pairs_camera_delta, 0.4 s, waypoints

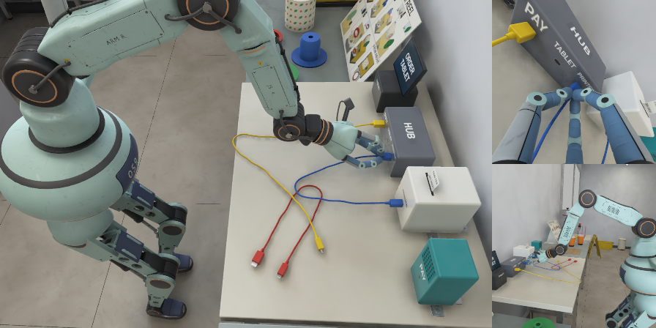R 327 -27 974, 91 29 29, 11 51 -85, 4, tips 0 -11 146, 4 3 145, -12 9 148. Base. Camera 812, -5 -63 -78

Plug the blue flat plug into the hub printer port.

position x=-4 y=+1 z=+0 rotation rx=+0.1 ry=+1.0 rz=-0.6 grip=-4 thumb thumb_x=+0 thumb_y=+5 thumb_z=-2 index index_x=-1 index_y=-1 index_z=+0 middle middle_x=+9 middle_y=-7 middle_z=-4 | base forward=+1 left=+0 turn_left=+0.0
